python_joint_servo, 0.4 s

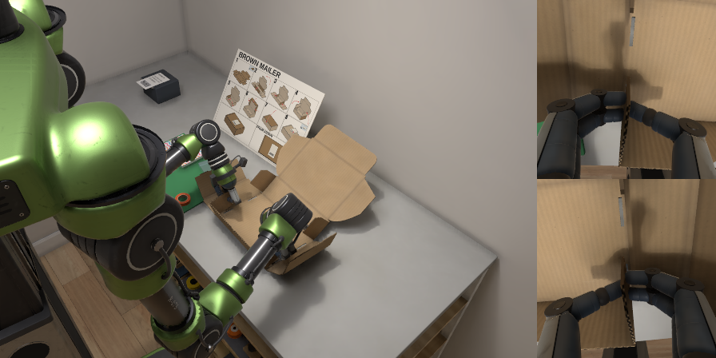R joints -20 4 99 37 -86 106, 476 -11 848, 10 0 -100, 8 -100 1, 0, tips 0 -8 128, 12 6 129, -12 8 130. L joints 13 -4 107 41 -102 89, 455 232 847, 9 1 -100, 8 -100 0, 0, tips 0 7 128, 12 -8 129, -12 -8 130. Torso joints 661. Base. Camera 28 -652 1839, 40 62 -68, 84 -54 0
right.servo_j([-0.352, 0.062, 1.735, 0.638, -1.507, 1.857])
right.gripper.move(0.000)
right.move_thumb(0.000, -0.008, 0.128)
right.move_index(0.012, 0.006, 0.129)
right.move_middle(-0.012, 0.008, 0.130)
left.servo_j([0.224, -0.061, 1.871, 0.719, -1.776, 1.553])
left.gripper.move(0.000)
left.move_thumb(0.000, 0.007, 0.128)
left.move_index(0.012, -0.008, 0.129)
left.move_middle(-0.012, -0.008, 0.130)
torso.move(0.661)
base.move(0.000, 0.000, 0.000)

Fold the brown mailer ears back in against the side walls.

right.servo_j([-0.313, 0.204, 1.508, 0.699, -1.603, 1.902])
right.move_thumb(0.000, 0.008, 0.115)
right.move_index(0.012, -0.007, 0.121)
right.move_middle(-0.012, -0.008, 0.120)
left.servo_j([0.187, 0.081, 1.662, 0.716, -1.851, 1.661])
left.gripper.move(0.001)
left.move_thumb(0.000, -0.010, 0.115)
left.move_index(0.012, 0.006, 0.121)
left.move_middle(-0.012, 0.007, 0.120)
